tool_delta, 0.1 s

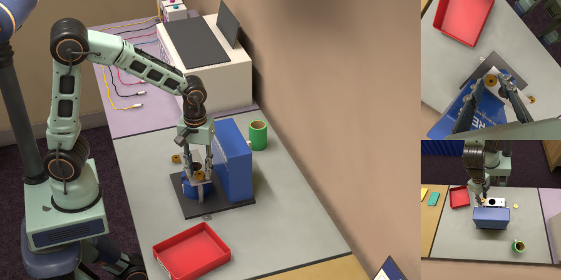R -93 1134 1361, 0 100 0, -96 0 27, 41. Base. Camera 1279, -3 60 80, 100 5 0

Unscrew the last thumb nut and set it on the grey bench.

R500500501500501554500 B500500500
